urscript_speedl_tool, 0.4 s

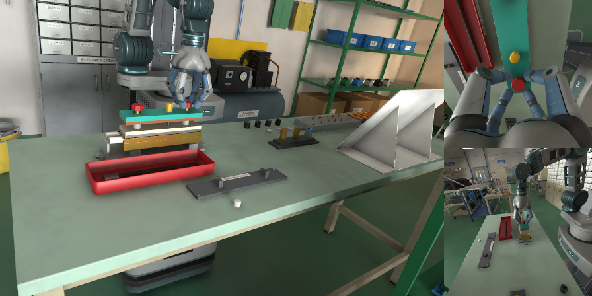R -67 255 901, 0 100 0, 32 0 95, 40, tips 0 -29 157, 29 0 158, 0 29 158, -29 0 157. Base. Camera 404, 6 40 92, 99 -14 0

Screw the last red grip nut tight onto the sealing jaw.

speedl(in_tool([0.001, 0.002, 0.001, -0.01, 0.02, -1.55]), a=5)
rq_move(192)
set_thumb([0.000, 0.000, 0.000])
set_index([0.000, 0.000, 0.000])
set_middle([0.000, 0.000, 0.000])
set_ring([0.000, 0.000, 0.000])
set_base([0.000, 0.000, 0.000])
